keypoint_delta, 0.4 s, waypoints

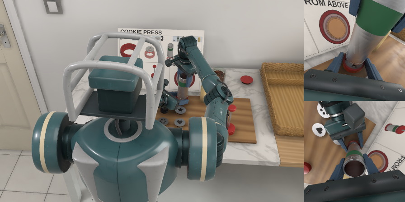R 123 991 1214, -3 100 8, -56 -8 82, 50. L 113 1099 1217, 70 43 57, 64 0 -77, 60. Base. Camera 1133, -2 68 74, 100 2 0

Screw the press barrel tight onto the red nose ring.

R503510487484501523497495504 L499501500494498509508499491 B499500500
